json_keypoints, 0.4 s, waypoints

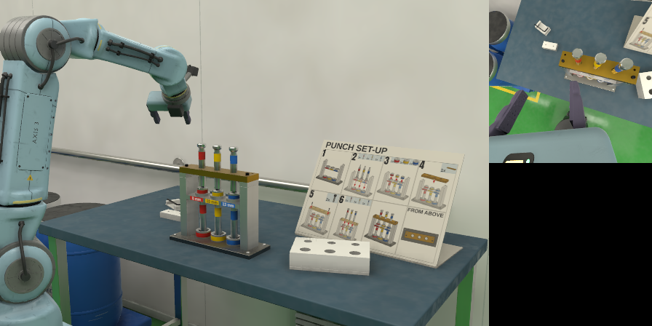R 572 35 355, 64 29 -71, 42 -91 0, 72. Base. Camera -463 -901 497, 80 58 -18, 59 -81 0
{"arm": {"points": [495.5, -0.4, 439.8, 553.0, 76.6, 354.5, 591.5, -6.6, 354.7]}, "base": [0.0, 0.0, 0.000]}

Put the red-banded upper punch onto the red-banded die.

{"done": true}
